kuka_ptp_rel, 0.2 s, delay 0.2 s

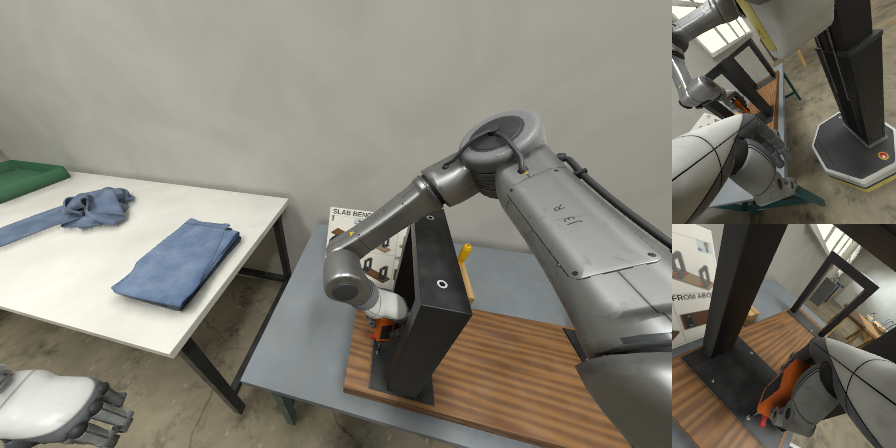R joints 101 31 -115 109 -85 85 6, 434 -135 872, 2 0 -100, -6 -100 0, 36, tips 14 24 134, 25 75 135, 7 77 135, -12 66 130. L joints -29 56 33 132 -75 96 114, 228 362 950, 0 0 -100, -6 100 0, 22, tips 15 -32 134, 26 -70 135, 7 -69 135, -11 -44 71. Torso joints 708. Base. Head -2 37. Camera 139 0 1421, 79 -3 -61, -4 -100 0

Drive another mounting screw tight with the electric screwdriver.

R: GRIP(20.9)
R: SET_ring({ring_x 0.0, ring_y 2.7, ring_z 1.1})
L: GRIP(22.1)
